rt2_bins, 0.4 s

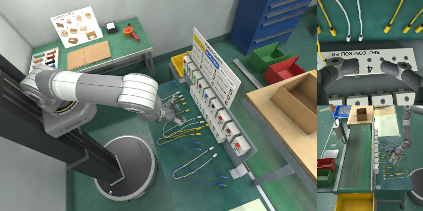R 569 -131 870, 75 -3 -66, 14 98 11, 34, tips 0 -30 158, 30 125 157, 0 27 160, -30 125 157. Base. Camera 286 -576 1781, 17 53 -83, 87 -48 -13

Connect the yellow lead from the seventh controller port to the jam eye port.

0 146 170 96 128 129 132 198 128 128 128 128 128 128 128 128 128 128 128 128 128 128 128
